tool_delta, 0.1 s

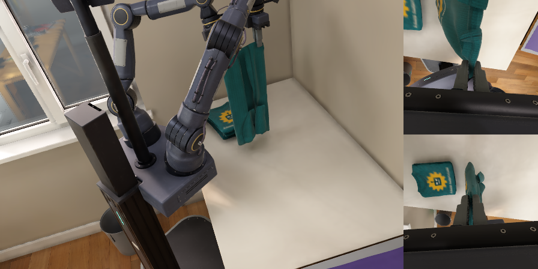R 106 565 1254, 0 100 0, 43 0 -90, 6. L -36 566 1192, 14 95 -29, 41 -32 -85, 8. Base. Camera 1048, -13 60 79, 98 20 0

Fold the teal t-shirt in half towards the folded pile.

R500529496500500500499 L500529506495500500501
